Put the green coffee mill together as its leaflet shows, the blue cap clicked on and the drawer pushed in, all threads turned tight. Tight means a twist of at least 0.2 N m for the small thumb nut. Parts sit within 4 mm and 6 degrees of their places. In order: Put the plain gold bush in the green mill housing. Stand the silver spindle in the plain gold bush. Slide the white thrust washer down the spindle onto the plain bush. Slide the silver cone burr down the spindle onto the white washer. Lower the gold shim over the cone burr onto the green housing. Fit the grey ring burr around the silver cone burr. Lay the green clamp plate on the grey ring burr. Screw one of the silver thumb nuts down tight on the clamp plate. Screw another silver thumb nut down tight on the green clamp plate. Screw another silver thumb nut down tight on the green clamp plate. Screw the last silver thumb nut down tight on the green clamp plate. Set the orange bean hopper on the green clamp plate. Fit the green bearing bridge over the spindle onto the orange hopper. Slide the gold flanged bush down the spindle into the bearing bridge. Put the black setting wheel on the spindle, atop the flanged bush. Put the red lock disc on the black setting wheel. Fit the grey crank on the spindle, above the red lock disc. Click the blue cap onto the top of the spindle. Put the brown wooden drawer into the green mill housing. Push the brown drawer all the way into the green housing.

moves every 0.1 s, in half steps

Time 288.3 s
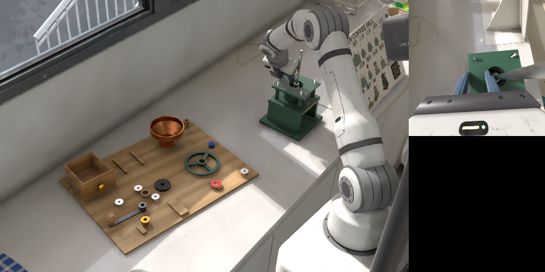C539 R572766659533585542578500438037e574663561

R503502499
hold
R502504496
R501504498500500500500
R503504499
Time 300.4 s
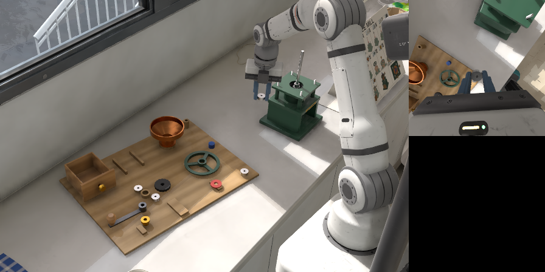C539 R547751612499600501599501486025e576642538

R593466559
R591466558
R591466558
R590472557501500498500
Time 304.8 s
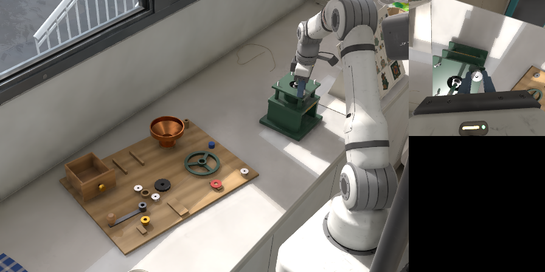C539 R581763634500600502458502409025e589653555

R502506496501616503500
R502506496501616503500
R502506496499616502500
R500506496498616504500
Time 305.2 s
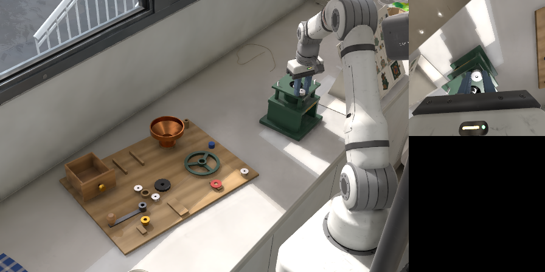C539 R581763634500600503405501470025e589653555

R500506496498616504500
R500506496498618504500
R500504496498618504500
R498504495500616504500
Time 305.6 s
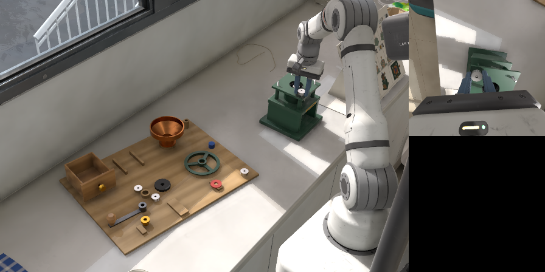C539 R582763634500600502414499551025e589653555

R498504495500616504500
R497504496500616504500
R497504496500616504500
R497504496500616504500
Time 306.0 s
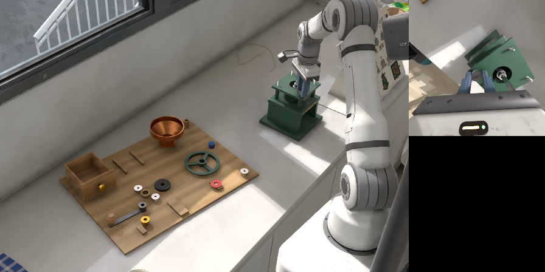C539 R582764634500600502479498598025e589653555

R497504496501616503500
R497504496501618503500
R496504498501618503500
R496504498501616503500
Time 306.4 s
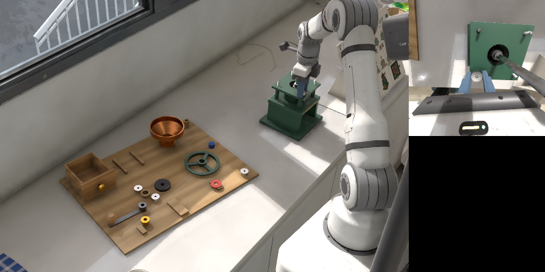C539 R582764634500600502559498581025e589653555

R498504499501616503500
R498504499501600503510
R498504499501524503508
R498504499500440500500
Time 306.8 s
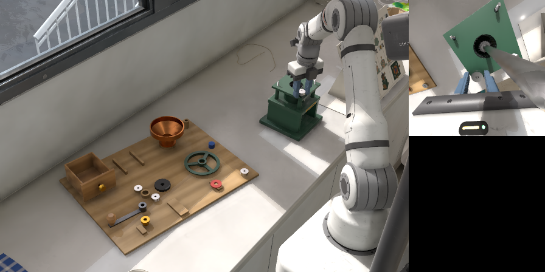C539 R582764634500600502586499552033e589653555

R500500500501396498500
R500500500501386498500
R502500501499384497500
R502500501499384497500
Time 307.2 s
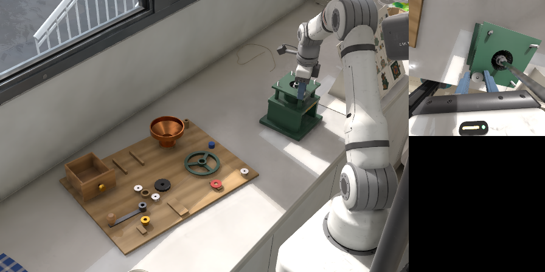C539 R582764634500600502521498598033e589653555

R499498502499384497500
R500498500499384497500
R500500500499386497500
R500500500500386500500
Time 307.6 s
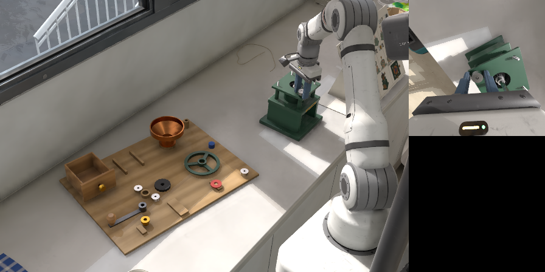C539 R582764634500600502441498581033e589653556

R500500500500384500500
R500500500499384497500
R498500499499386497500
R498500499499386497500
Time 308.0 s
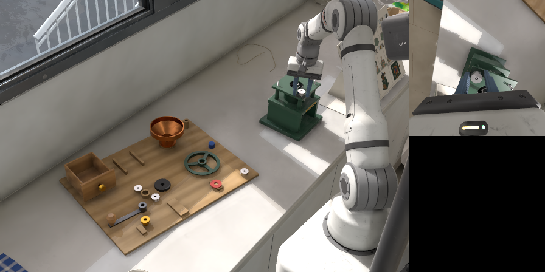C539 R581764634500600502401500511033e589654556

R500500500501384498500
R500498500501384498500
R500498500499386497500
R500500500499386497500
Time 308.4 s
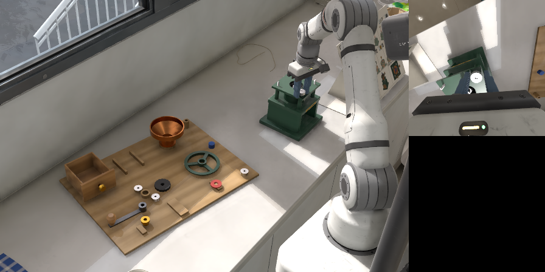C539 R581764634500600502425501434033e589653555

R500500500499384497500
R500500500501384498500
R500500500501384498500
R501500498499386497500
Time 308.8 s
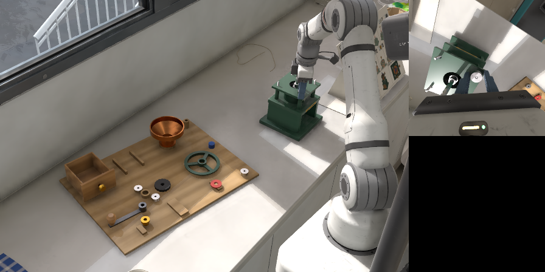C539 R581764634500600502499502400033e589653556

R501500498499386497500
R500500500501384498500
R502500501501384498500
R502498501499386497500
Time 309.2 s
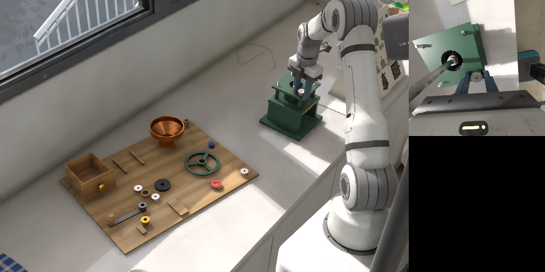C539 R581764634500600502574502432033e589653555

R500500500499386497500
R498500499501392498467
R500500500500430500500
R500498500500472500500
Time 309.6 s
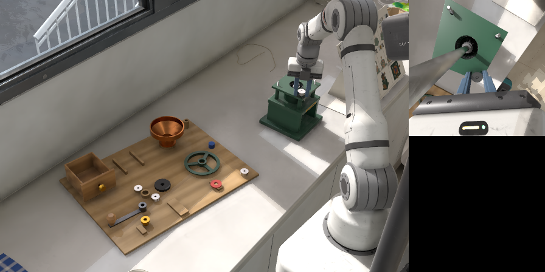C539 R581764634500600502599501488026e589653556

hold
hold
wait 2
R500500500500546500500
R500500500499594502500
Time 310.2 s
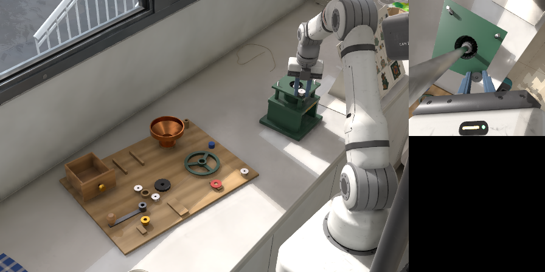C539 R581764634500600502597501477025e589653556

R500500500501614503500
R500500500501614503500
R500500500501616503500
R500500500501616503500
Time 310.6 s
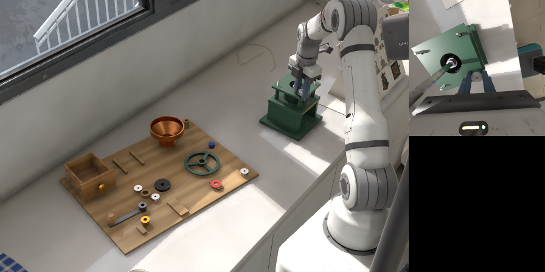C539 R581764634500600502548501413025e589654556

R500500500501616503500
R501500498501616503500
R501500498501616503500
R501500498501614503500
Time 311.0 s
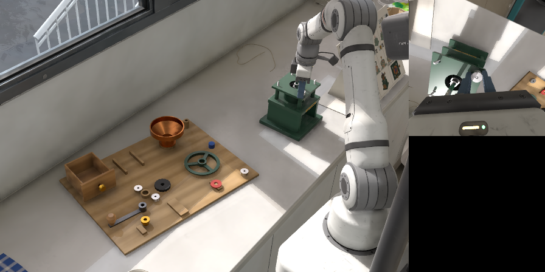C539 R581764634500600502467502405025e589654556

R501500498501614503500
R502500496501616503500
R502500496501616503500
R500500496501616503500
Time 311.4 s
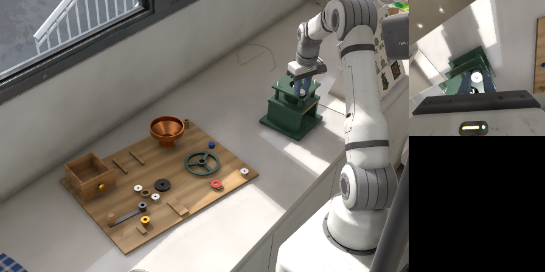C539 R581764634500600503408501460025e589654556

R500500496499616502500
R500500496498616504500
R498500495500614504500
R497500496500614504500
